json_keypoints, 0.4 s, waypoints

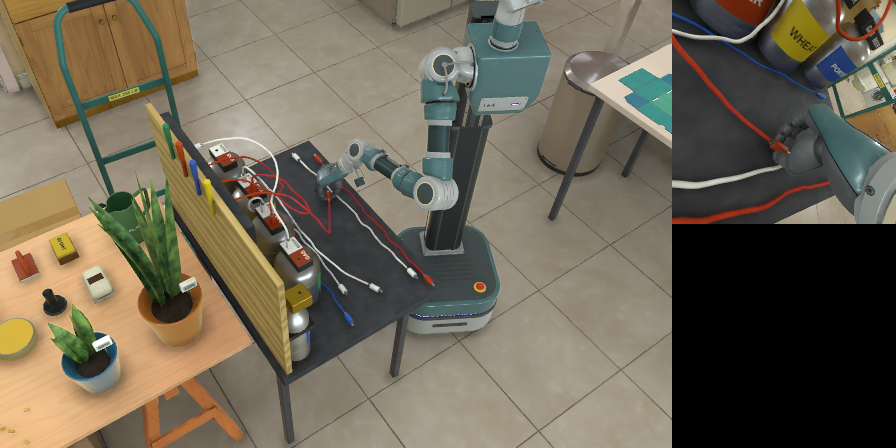R 42 -472 722, -9 -1 -100, 3 -100 1, 11, tips 15 32 124, 23 59 126, 6 58 125, -10 42 56, -22 42 51. Base. Camera 1500 -564 2334, -64 5 -77, 7 100 1
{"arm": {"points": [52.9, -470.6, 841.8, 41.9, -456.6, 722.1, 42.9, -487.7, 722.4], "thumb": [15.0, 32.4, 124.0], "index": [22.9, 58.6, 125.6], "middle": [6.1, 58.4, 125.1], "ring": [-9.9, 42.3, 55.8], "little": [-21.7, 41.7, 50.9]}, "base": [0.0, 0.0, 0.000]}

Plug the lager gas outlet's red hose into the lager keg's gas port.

{"arm": {"points": [61.2, -480.4, 833.6, 49.7, -472.2, 714.0, 50.5, -492.2, 714.2], "thumb": [17.8, 53.4, 116.1], "index": [21.2, 47.1, 121.3], "middle": [5.5, 47.6, 120.0], "ring": [-10.0, 42.4, 55.6], "little": [-21.3, 41.7, 50.9]}, "base": [-0.1, -0.2, -0.001]}
